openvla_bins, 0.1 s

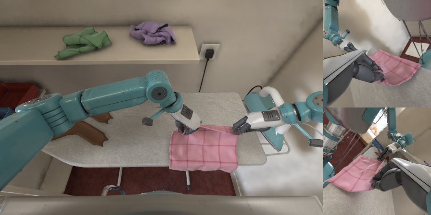R 279 86 520, -25 47 85, -97 -17 -19, 0, tips 12 38 125, 21 47 125, 9 51 126. L 84 84 521, 0 50 87, -95 -28 16, 0, tips 18 -39 125, 22 -52 126, 4 -42 123. Base. Head 0 54. Camera 1462, 0 -58 -81

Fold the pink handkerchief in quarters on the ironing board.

128 124 136 130 128 128 0 128 128 128 128 128 128 128 128 128 128 124 136 130 125 123 0 128 128 128 128 128 128 128 128 128 128 128 128 128 128
